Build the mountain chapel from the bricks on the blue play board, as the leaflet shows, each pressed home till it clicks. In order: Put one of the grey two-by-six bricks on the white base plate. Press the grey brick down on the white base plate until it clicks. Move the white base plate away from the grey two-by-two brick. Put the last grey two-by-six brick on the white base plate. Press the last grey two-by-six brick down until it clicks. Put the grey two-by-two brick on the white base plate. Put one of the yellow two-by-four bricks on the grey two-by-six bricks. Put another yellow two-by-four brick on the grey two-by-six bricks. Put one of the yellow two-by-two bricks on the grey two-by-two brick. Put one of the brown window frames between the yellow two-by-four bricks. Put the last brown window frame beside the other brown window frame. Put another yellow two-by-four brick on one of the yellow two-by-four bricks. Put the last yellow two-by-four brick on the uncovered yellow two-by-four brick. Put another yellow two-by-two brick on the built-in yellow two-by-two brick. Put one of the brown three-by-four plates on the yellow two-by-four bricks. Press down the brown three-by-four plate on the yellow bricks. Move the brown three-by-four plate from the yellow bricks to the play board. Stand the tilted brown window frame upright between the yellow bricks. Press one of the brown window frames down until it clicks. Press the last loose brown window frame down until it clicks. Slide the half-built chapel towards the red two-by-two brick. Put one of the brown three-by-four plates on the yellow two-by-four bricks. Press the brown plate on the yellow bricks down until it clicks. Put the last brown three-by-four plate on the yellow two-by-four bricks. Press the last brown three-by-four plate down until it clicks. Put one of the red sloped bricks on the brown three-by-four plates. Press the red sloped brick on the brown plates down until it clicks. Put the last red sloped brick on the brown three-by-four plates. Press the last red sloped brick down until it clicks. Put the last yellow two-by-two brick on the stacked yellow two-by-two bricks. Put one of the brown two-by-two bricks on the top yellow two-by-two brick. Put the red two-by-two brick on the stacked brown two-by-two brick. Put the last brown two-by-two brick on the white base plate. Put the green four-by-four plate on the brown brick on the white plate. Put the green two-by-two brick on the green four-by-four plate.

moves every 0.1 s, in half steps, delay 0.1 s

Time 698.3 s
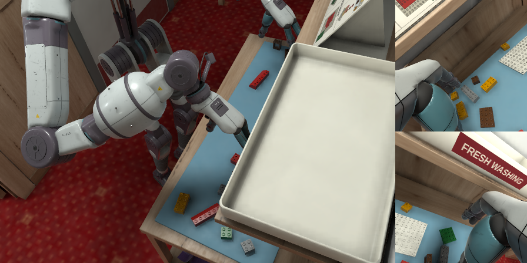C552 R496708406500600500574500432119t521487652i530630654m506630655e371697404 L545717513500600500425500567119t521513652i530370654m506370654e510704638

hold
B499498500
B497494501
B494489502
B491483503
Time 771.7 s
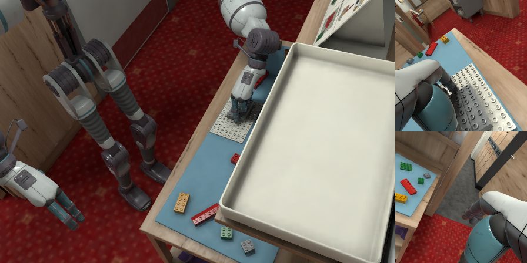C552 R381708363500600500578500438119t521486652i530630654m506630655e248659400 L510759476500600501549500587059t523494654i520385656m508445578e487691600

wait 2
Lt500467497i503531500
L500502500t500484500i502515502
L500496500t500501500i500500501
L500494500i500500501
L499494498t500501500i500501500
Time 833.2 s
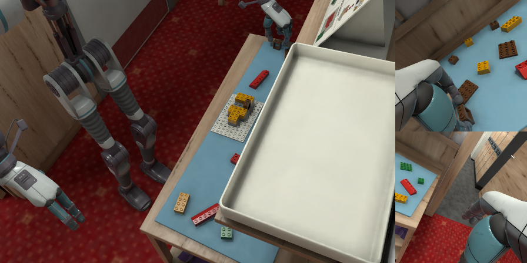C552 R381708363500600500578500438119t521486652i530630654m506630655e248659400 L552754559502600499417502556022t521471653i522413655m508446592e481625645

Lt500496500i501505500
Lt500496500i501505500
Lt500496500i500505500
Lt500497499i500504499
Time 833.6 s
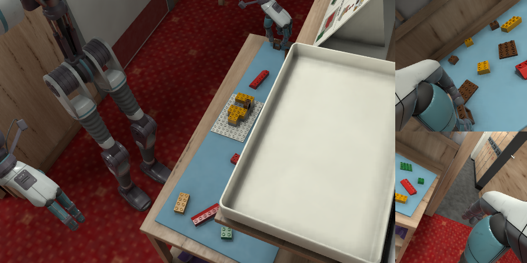C552 R381708363500600500578500438119t521486652i530630654m506630655e248659400 L552754559502600499417502556015t522467654i523418655m508446592e481625645

Lt501490497i501511497m500500497
Lt501482495i502517494m500501496
Lt502481495i503518495
L499498498500502500500t502480495i503518495m500500496
L493484488500508500500m500500496
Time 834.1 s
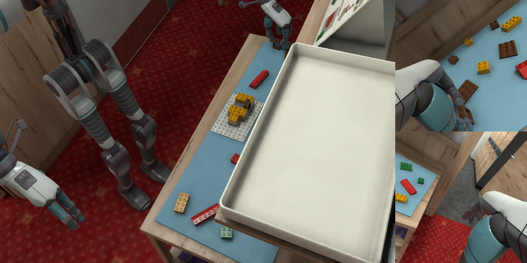C552 R381708363500600500578500438119t521486652i530630654m506630655e248659400 L552754559502600499417502556012t521466653i523420654m509447589e481625645

L485472476500518500500m500500496
L473470457500528500500i503519494m500500496
L462476440501534502500
L456482432501538502500m500500496
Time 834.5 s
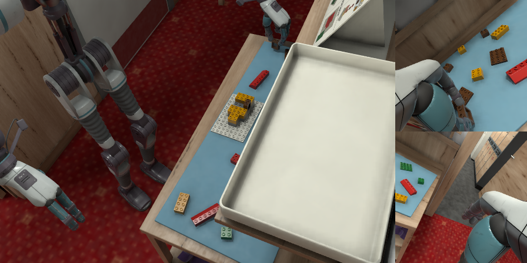C552 R381708363500600500578500438119t521486652i530630654m506630655e248659400 L547749552502600499427502569012t521466653i524420655m509446583e481623645

L454484428500540500500
L454486428500540500500m500499497
L454486426499540503500
L454486426499540503500
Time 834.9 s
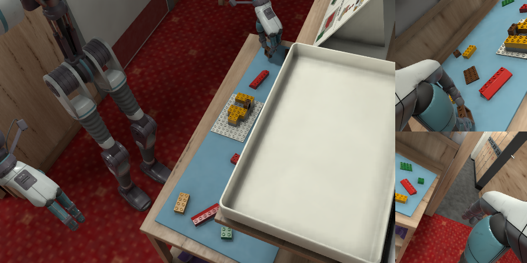C552 R381708363500600500578500438119t521486652i530630654m506630655e248659400 L539746538502600499447501585012t521466653i524420655m509446580e482627644

L452486423499540503500m500499499
L452486423498538501500e515544479
L452486423498538501500e519544473
L452486423501540502500
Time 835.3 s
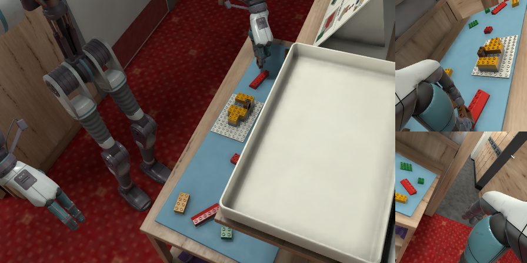C552 R381708363500600500578500438119t521486652i530630654m506630655e248659400 L527743520501600499477502597013t521466653i524420655m509445578e486639639

L451482421501540502500
L449484422498538501500
L449482420498538501500
L449484420499540503500
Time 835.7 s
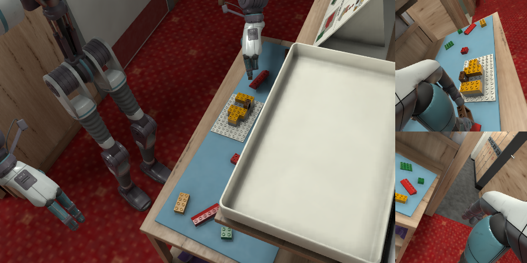C552 R381708363500600500578500438119t521486652i530630654m506630655e248659400 L518740505500600499503501600013t521466653i524420655m509444578e489648633

L451488421501540502500
L455496424500538500500
L458504431498536501500
L469516452499528503500
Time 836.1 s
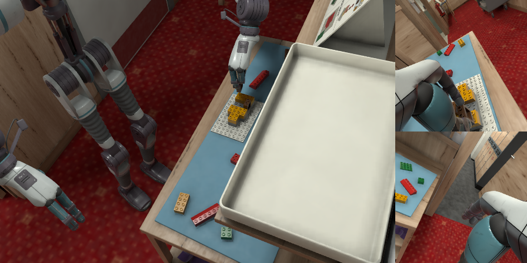C552 R381708363500600500578500438119t521486652i530630654m506630655e248659400 L507738488500600499532501595013t521466653i524420655m509444578e494662619

L482522473501518502500
L493516490500510500500
hold
hold
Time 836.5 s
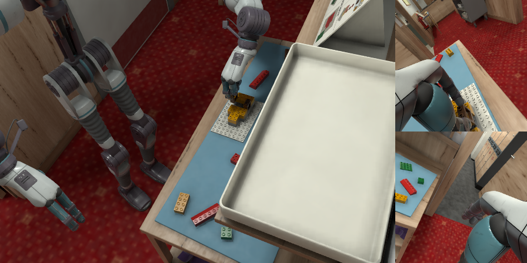C552 R381708363500600500578500438119t521486652i530630654m506630655e248659400 L503741481499600498547502588013t521466653i524420655m509444578e495669611

hold
L500508500500496500500
L503514501499492498500
L501512502
